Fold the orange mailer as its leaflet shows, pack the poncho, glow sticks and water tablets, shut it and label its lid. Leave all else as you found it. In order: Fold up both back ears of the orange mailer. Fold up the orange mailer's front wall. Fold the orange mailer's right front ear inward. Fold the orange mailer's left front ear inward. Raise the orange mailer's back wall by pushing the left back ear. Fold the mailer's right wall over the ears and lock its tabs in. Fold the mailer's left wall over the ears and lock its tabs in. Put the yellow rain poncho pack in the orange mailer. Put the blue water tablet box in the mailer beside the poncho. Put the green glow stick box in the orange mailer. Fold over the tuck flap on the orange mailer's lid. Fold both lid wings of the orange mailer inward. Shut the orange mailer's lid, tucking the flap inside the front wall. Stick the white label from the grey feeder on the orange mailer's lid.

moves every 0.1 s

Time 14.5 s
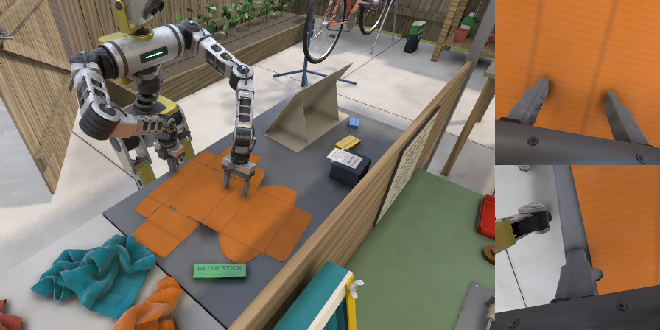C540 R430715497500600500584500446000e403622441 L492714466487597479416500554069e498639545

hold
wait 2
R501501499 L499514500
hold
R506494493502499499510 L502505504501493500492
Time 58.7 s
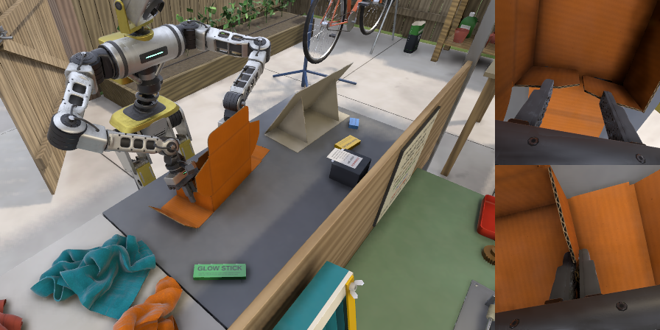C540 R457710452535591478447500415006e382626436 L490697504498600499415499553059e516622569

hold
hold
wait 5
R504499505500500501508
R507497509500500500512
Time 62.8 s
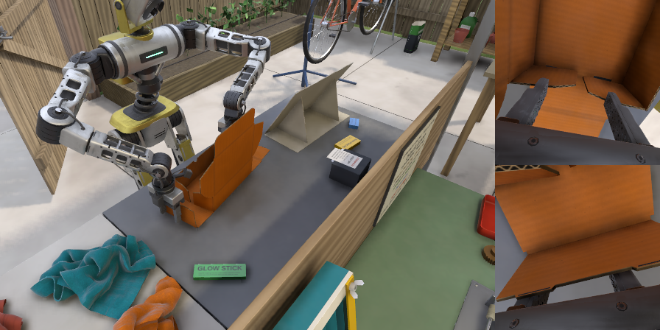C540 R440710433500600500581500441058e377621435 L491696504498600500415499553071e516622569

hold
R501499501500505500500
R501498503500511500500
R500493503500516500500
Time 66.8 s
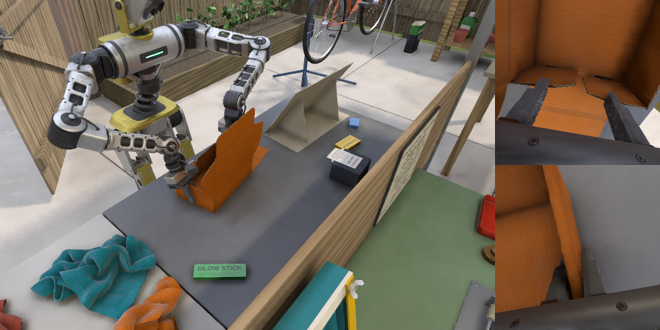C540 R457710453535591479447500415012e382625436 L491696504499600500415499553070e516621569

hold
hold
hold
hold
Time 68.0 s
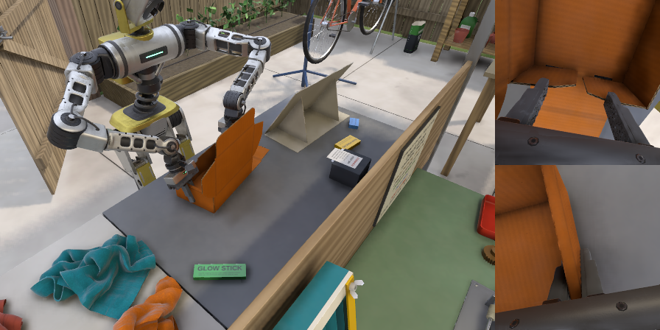C540 R457710452535591479447500415009e382626436 L491696504499600500415499553070e516621569

R501520500
R500522500
R500522500
R500521500500501501503
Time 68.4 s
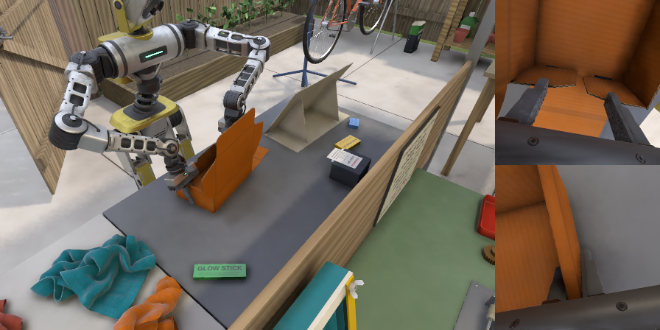C540 R457712452535591478447500415010e382627436 L491696504499600500415499553071e516621569

R501519500500501500495
L500512503
R501515499499501499497 L500502503
R501512500 L501490505
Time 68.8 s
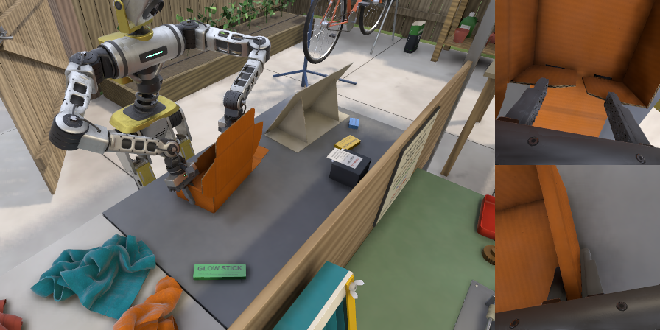C540 R457713453534592479447500415009e383627436 L491696505498600501415498553073e516621569

R501511500 L507481512500501501500
L513480522499502500494
L519494533499503499500e507491535
L521508538499504499490e506495542
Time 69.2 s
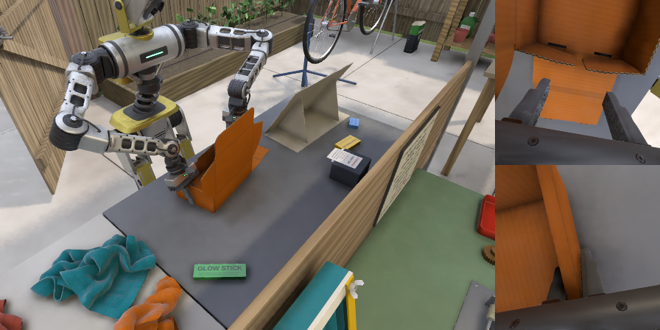C540 R457712453533592480447501415010e382627436 L494689512498600500416498554067e519617580

L521516540500504499500
L521518541500504500497
L521519540501504501500
L521520540502504501500
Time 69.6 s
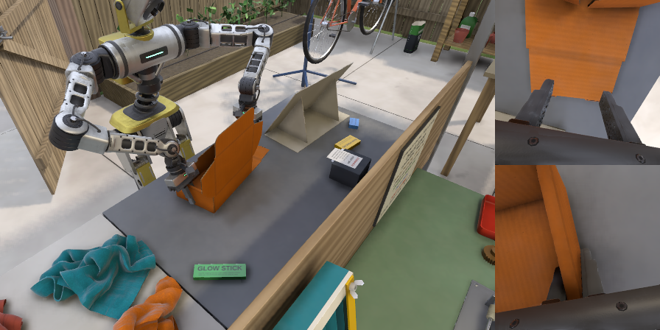C540 R457712453533592480447501416010e382627436 L505696532499600500420499560058e520619599

L520523537502504500500
L518527532501503500500
L511531519501502501500
L505533507
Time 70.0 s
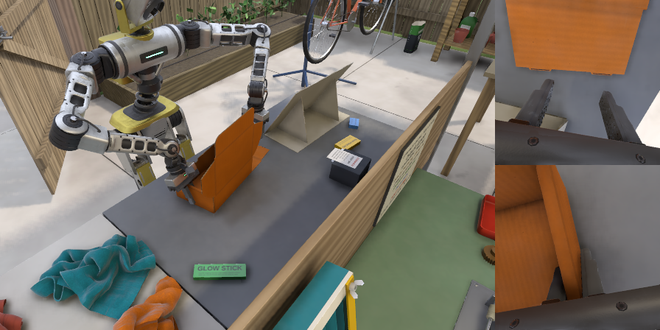C540 R457712453533592480446501416010e382627436 L512708546498600501423497564058e518622610

L502525500e501507493
R502511499498500499500 L500515499e501503494
L500507499
hold
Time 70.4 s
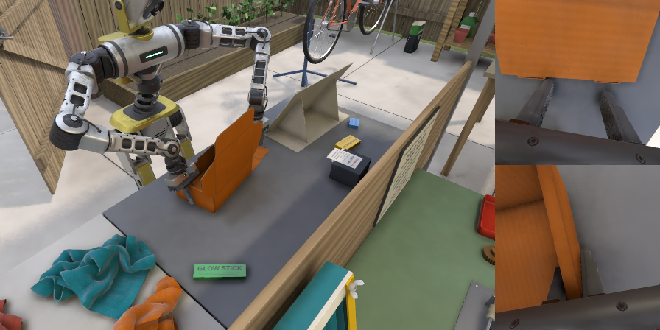C540 R457712453533592479447500415010e383627436 L512715546498600501423498564058e518625608

hold
L496503495500498500500
L492503492
L492503492500499501500
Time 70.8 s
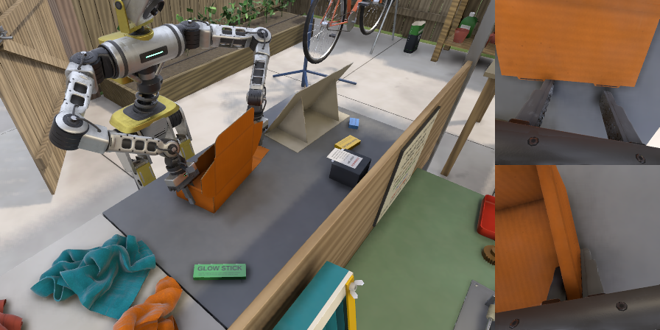C540 R457712453533592479447500415010e383627436 L511715545499600501422499562058e518625607

L494502494
L495500495
L495497495499502501500
L495495494496502498500
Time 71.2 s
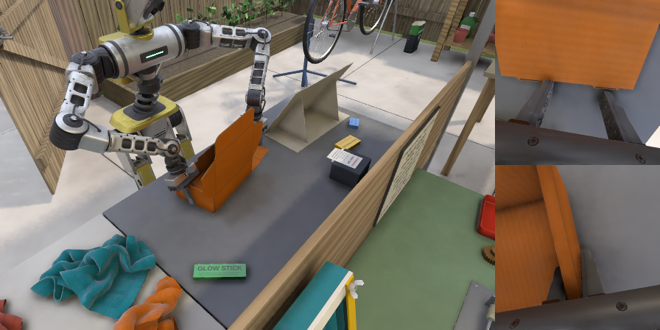C540 R457712453533592479447500415010e382627436 L511715545501600502420499561059e518625607

L495495494494502495500
L495496493493502494500
L495498493493500494500
L494498493494495496500
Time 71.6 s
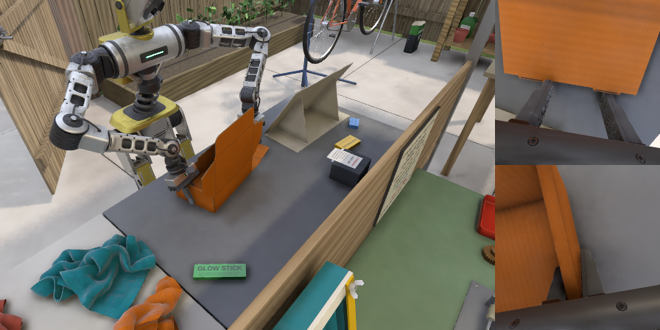C540 R457712453533592479447500415010e382627436 L511713545510599496420511560058e517625610

L494497493496491499500
L496495496498488501500
L498492496498487502500
L496489493500493504500
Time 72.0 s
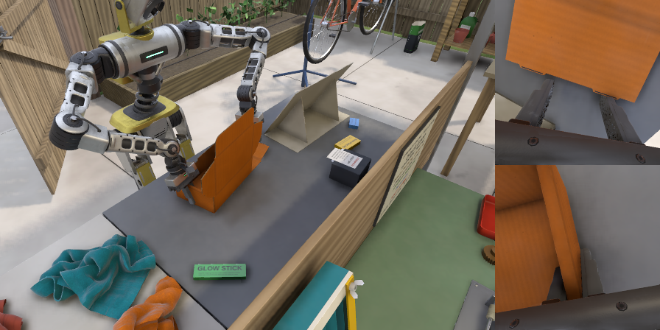C540 R457712453533592479447500415010e382627436 L510711545514599495412515544058e517625611

L494488489501500507500
L492488486502504509500
L491489483502505509500
L489493480502504507500e505496480
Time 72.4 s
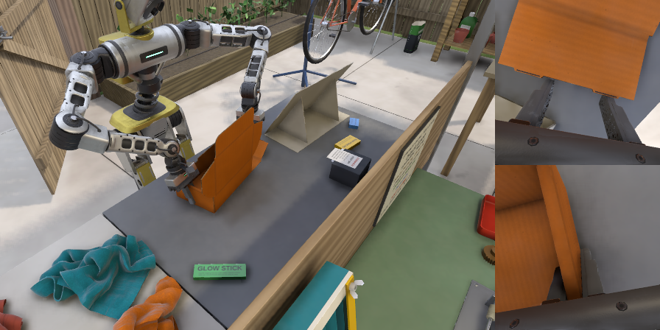C540 R457712453533592479447500415010e382627436 L508706543504600500413504549058e518623608

L488497477500503504500
L488504476
L488510477499498501500
L488517479500493501500
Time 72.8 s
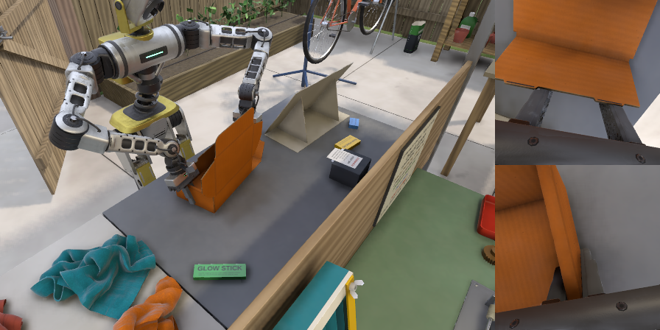C540 R457712453534592479447500415010e383627436 L503704534500600499414500552058e519623599

L489524483501488500500
R501512500 L493513489501481500500
L495492495500476500500
L495482497499473500500
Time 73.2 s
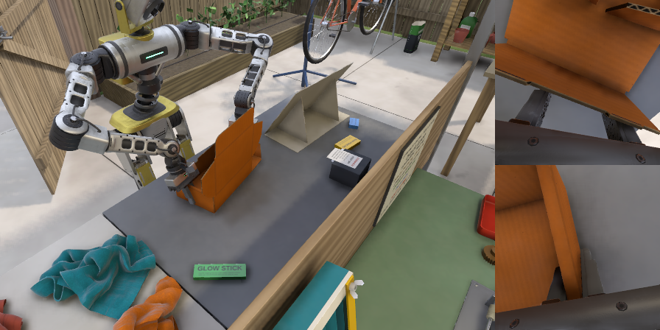C540 R457712453533592479447500415010e382627436 L500708530500600501404500529058e519627594

L493479495499473500500e501491500
L495486496499482500500
L497495496499493501500
hold
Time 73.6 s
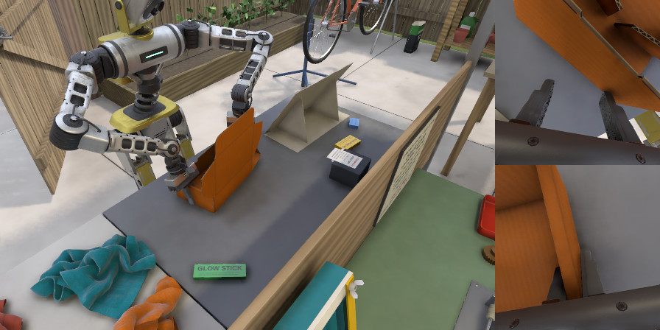C540 R457712453533592479447500415010e382627436 L498702530500600500400500503058e519624594

L500500497
L499499497499497500500
L494492495499487500500
L488485492500477501500
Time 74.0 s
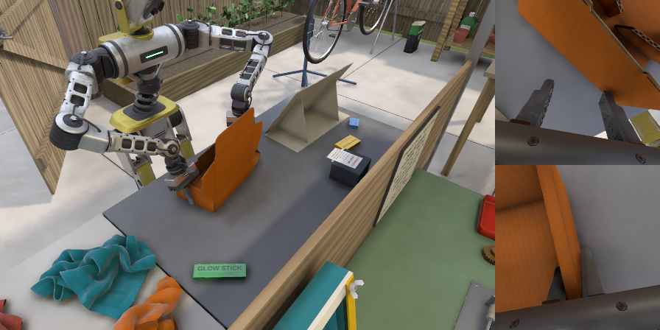C540 R457712453533592479447500415010e382627436 L497701530501600500400501495057e519624594

L484485489500471501500
L484488489500472500500
L490494493500482500500
hold
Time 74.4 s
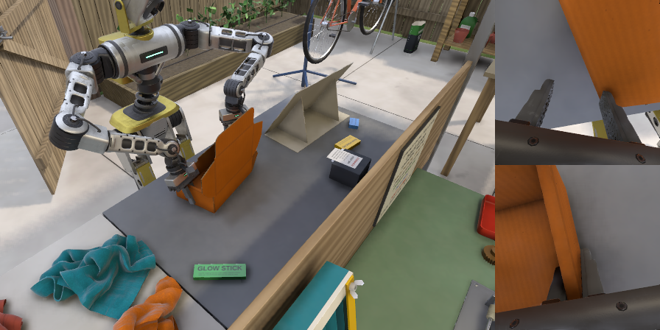C540 R457712453533592479447500415010e383627436 L491695526501600500408501460058e519624590

L500501499500499501500
L500501499
hold
L498500498500497500500
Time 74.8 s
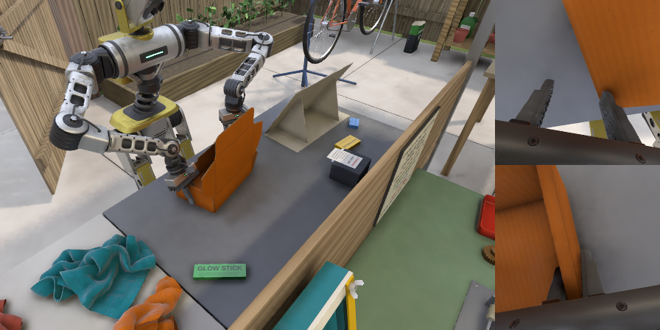C540 R457712453533592479447500415010e383627436 L491695526500600500409500459058e519624590

L487497490500479500500
L475494481500462500500e498503473
L473497478500460500500e496505468
L479501479500468500500e495506471
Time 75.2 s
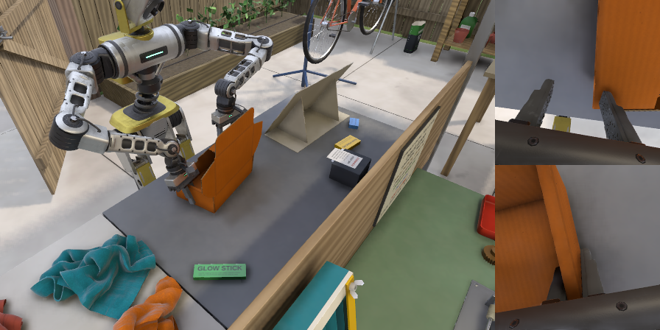C540 R457712453533592479447500415010e383627436 L482693520501600499435500424058e518626581

L495507474498481497500
L510512467495493492500
L518519471493499488497
L518524481492500485490
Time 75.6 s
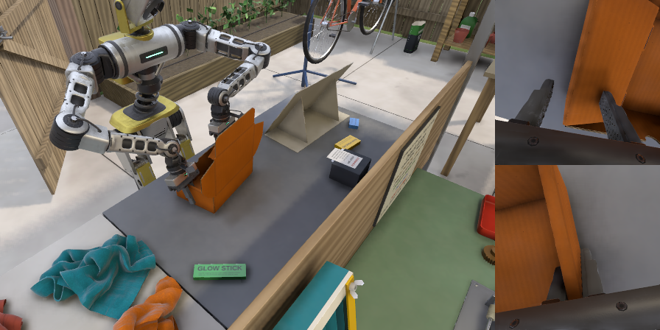C540 R457712453533592479447500415010e383627436 L483698508511599493448499414055e516629571

L517526487491500484500
L516526490491500484492
L512523493493500487500
L508517496496500492492
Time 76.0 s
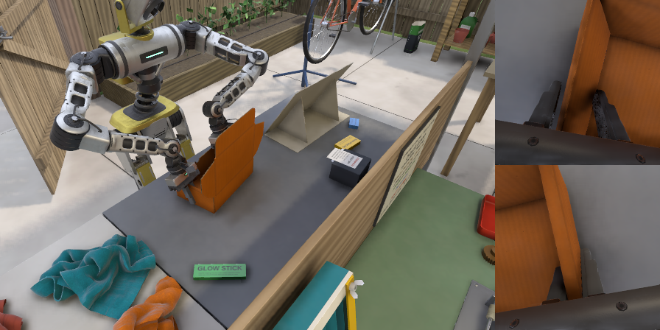C540 R457712453533592479446500416010e383627436 L489708504532593480448499414041e513635569

L506511501499500496500
L506507505500499499487
L506505506e501499503
L504503503501500500490e502496502
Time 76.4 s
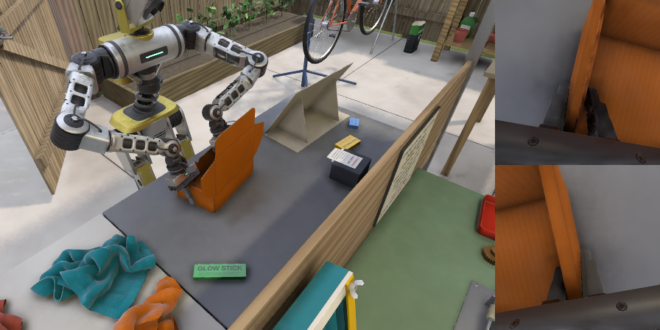C540 R458712453533592479446500416010e383627436 L490710504534591478449499414022e513636570

L504503503501500499490
L503501501501500500492
hold
hold
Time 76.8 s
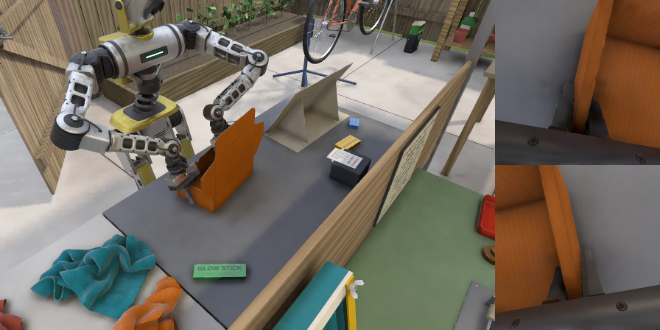C540 R458712453533592479446500416010e383627436 L491711505534591479448500415011e514635570

hold
hold
hold
hold
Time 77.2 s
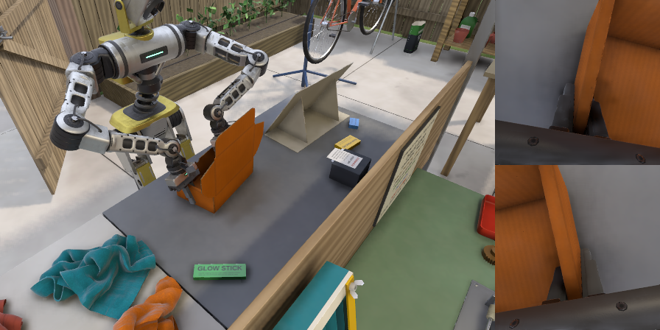C540 R458712453533592479446500416010e383627436 L491711505534592479448500415010e514635570

hold
hold
hold
hold
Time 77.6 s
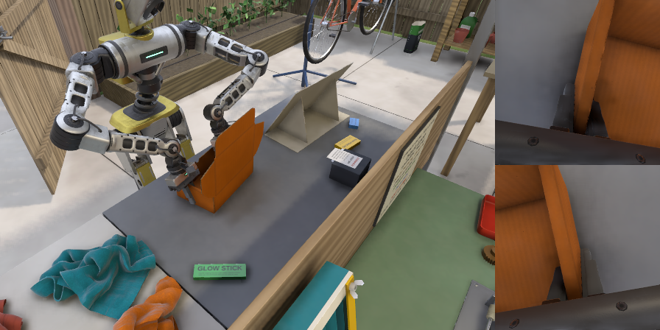C540 R458712453533592479446500416010e383627436 L491711506534592479448500415009e514635570

hold
hold
L501507498
L501513498
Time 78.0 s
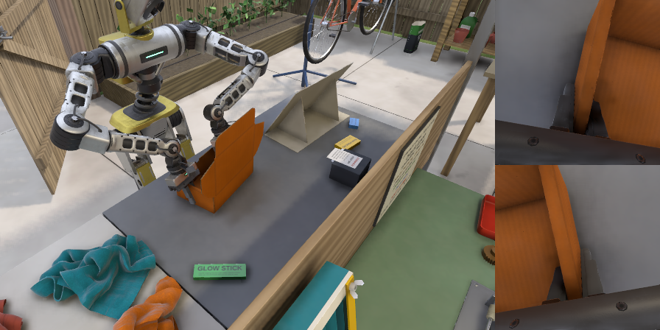C540 R458712453533592479446500416010e383627436 L491711505535591479448500415009e514635570

L500519499500499500500
L500523499
L500523499
L500521499500500500503
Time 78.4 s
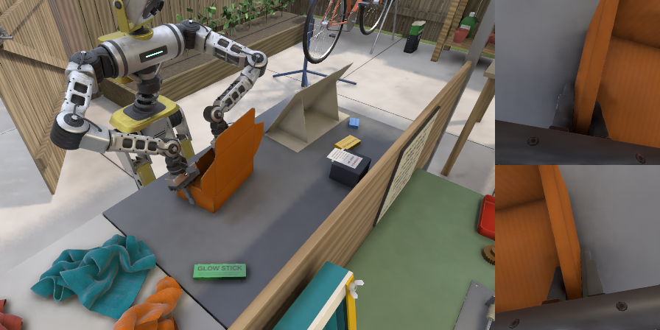C540 R458712453533592479446500416010e383627436 L491712505535591479449500414010e513637570

L501520499500500500495
L501520499500500499497
hold
hold
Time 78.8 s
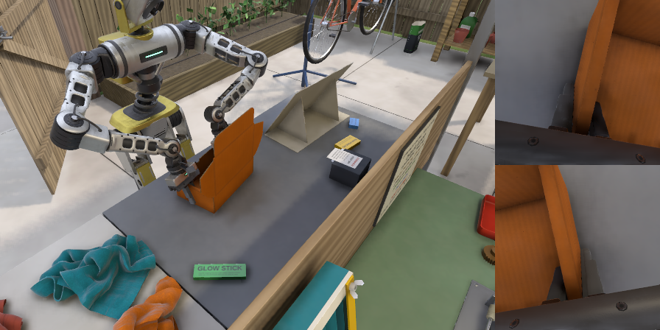C540 R458712453533592479446500416010e383627436 L491713506533592480448499414011e513637570

hold
hold
R503506499499500498512 L504510497500501497511
R505501498499499498514 L506502496500502497513
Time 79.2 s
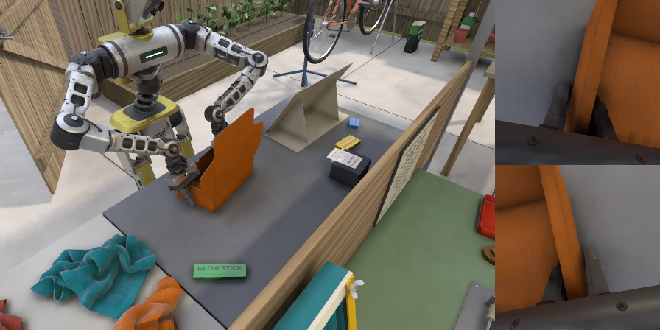C540 R458712453533592479447500415024e383627436 L491712505532593479447499415024e514637571

R505499498 L507499496
R503499498 L504499498
R501495499 L501496499e500496497
R500489499500500500500 L500490500500500500500e502491499
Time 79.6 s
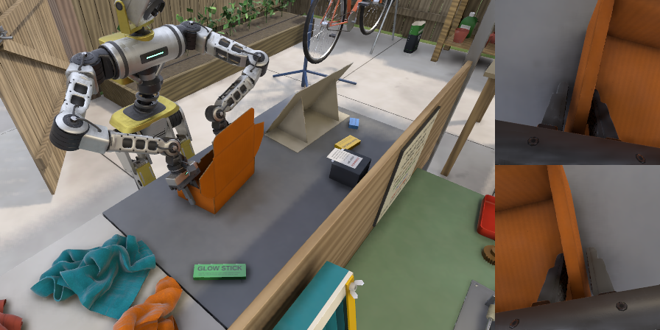C540 R459711452534591479447500415024e383627436 L492711504534592479447500415024e514636570

R498476500503500506500 L497478501502500505500e504485502
R496464502506500511500 L496469502506500509500e506480504
R496459504508500514500 L495465503507500511500e506478504
R494459504509500514504 L496465504507500512515
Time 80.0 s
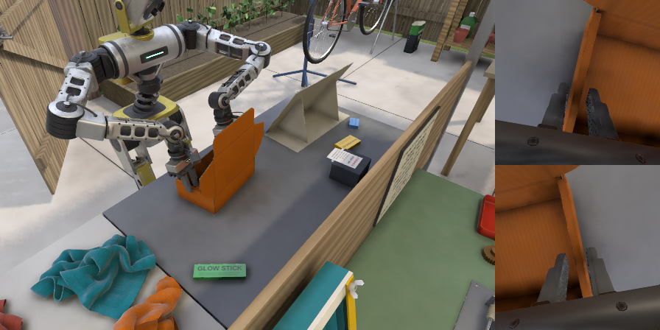C540 R457695453519597488447500415026e384617435 L491697505521597486447500415025e516627572

R491456503506500509500e496474500 L500465505506500510500
R488454502503500505525 L507466508505500507524
R483454503 L518469513503500504500
R478455504500500500521 L525475515
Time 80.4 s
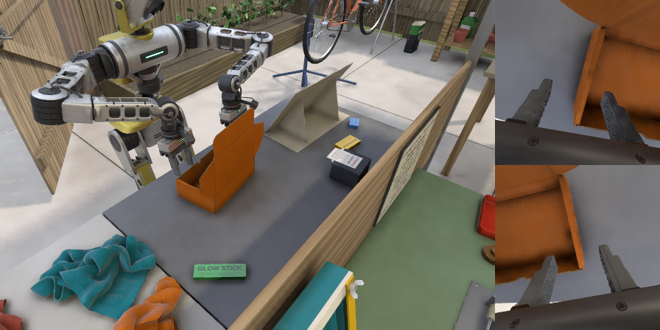C540 R451674455513599492447500415067e379607435 L496682510512599492447500415062e519619578

R476455505 L518486510
R476456506 L506495503
R477456505501500501500e477483504
R477455505e480483506
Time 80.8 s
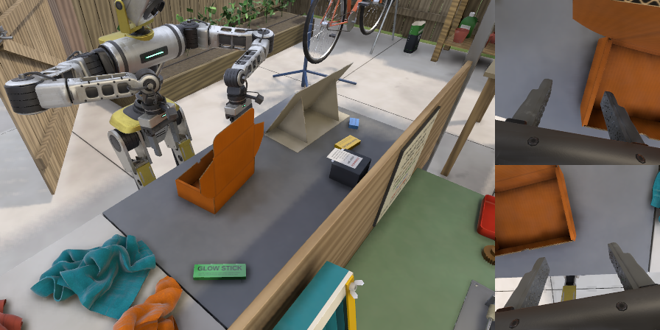C540 R440654457513599493447501415074e367600436 L499680511512599492447500415062e519617582

R477455505500501501500e479485506
R478458504
R486475502500500501500
R496492501 L500501500
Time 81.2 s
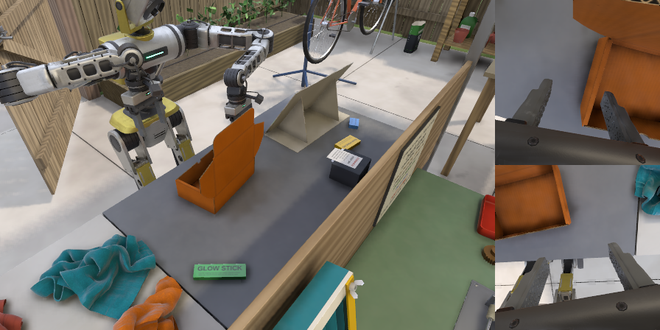C540 R432640459512599492447500415074e359595438 L499680511512599492447500415062e519618582

R501500500
hold
hold
hold
L499500501
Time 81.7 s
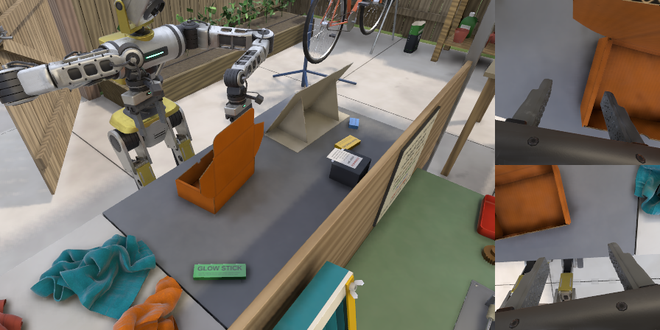C540 R433640459512599492447500415074e359595438 L499680511512599492447500415062e519618582

R500501500 L498499501
R499501500 L499499501
hold
hold
hold
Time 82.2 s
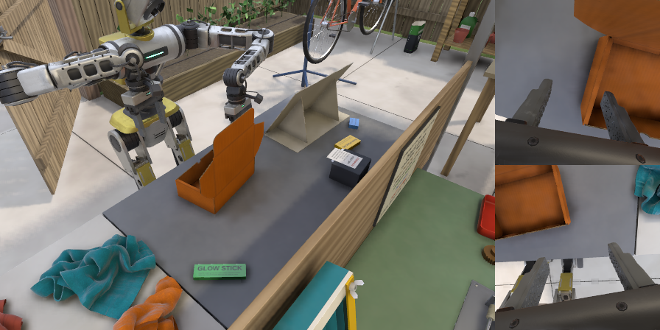C540 R432640459512599492447500415074e359595438 L498679512512599492447500415062e519617582

L500500500 B499500502
B499500507
B500500515
B501500523
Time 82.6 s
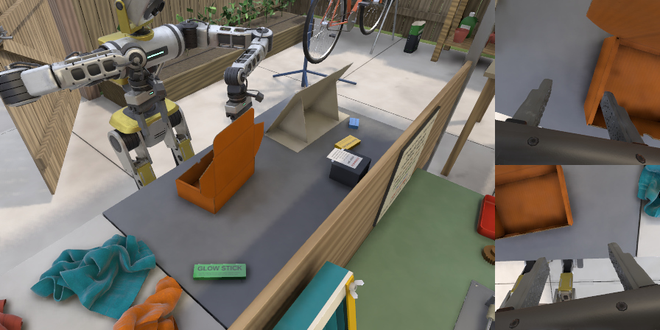C540 R434640460512599493449500414074e361595437 L499679514512599493449500414062e519617585

R501500500 B500500531
R501500500 L500500501 B500500539
B500500546
B500500552
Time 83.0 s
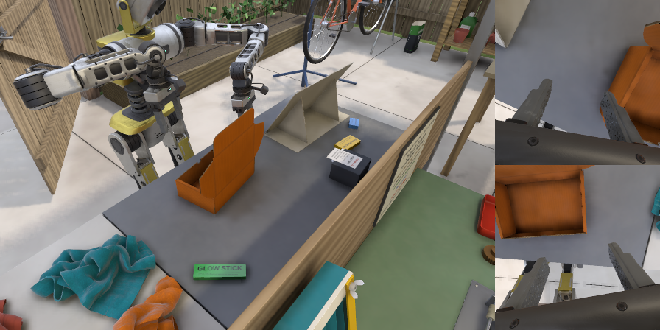C540 R448640465513599494461500408074e376595434 L504679528513599494461500408062e515617599

L501501500 B500500558
B500500563
L500500501 B500500568
R501500501 B500500572
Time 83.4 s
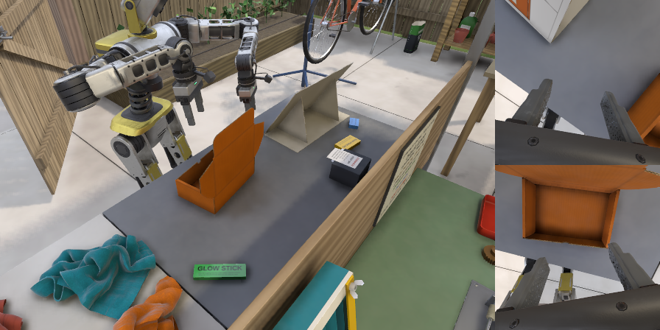C540 R465640477514599497480500402074e400595432 L509679550514599497480500402062e505618620

B500500576
L500500500500499500500 B500500579
B500500581
B500500581
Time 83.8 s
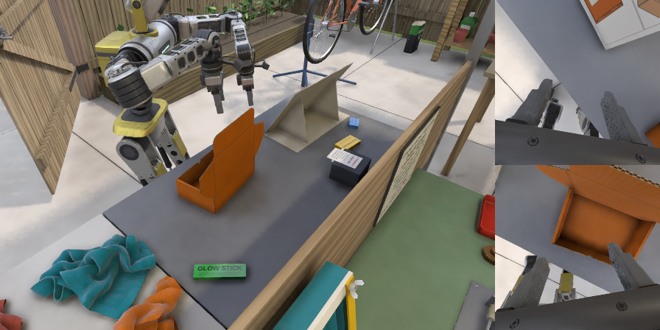C540 R484640496514599500504500400074e431595436 L507679577514599500505500400062e487617644

B500500582
B500500582
B500500580
B500500578
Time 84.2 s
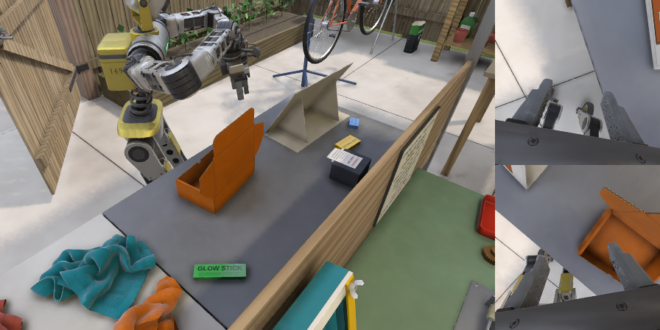C540 R496640518513599504529500404074e461595447 L500679603514599504529500404062e464618663

L500500500 B500500575
B500500572
B500500568
B500500563
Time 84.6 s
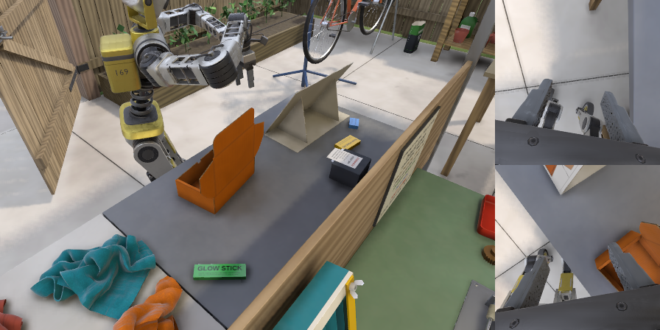C540 R503640540512599507549500413074e484595464 L488679623512599507549500413062e439618675

R500500499 B500500557
B500500551
B500500544
B500500537
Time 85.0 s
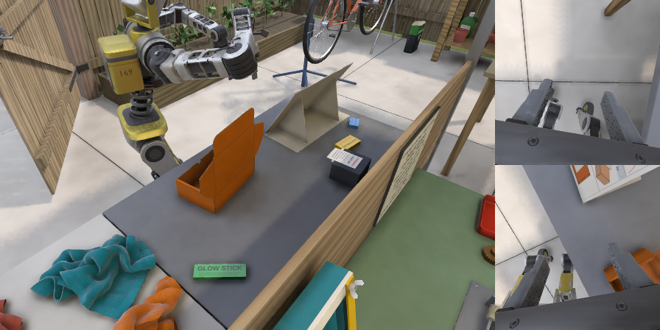C540 R505640556511599508561500421074e498595478 L477679636511599509562500421062e420618679

L501500499 B500500530
R500500499 B500500522
L500500499500501500500 B500500514
R500500499 L500500499 B500500507
